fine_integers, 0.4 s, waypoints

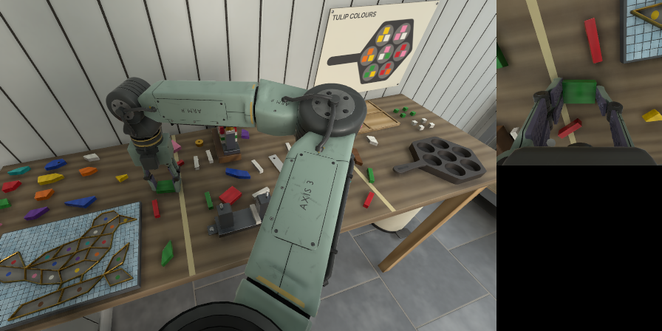R 680 69 20, 0 0 -100, 18 98 0, 50. Base. Camera 233 -24 487, 67 -21 -71, -30 -95 0
68013,6933,2024,2773,31277,21,4957,0,0,0

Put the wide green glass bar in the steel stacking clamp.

68012,6934,2275,2764,31277,22,4338,-18,-11,2
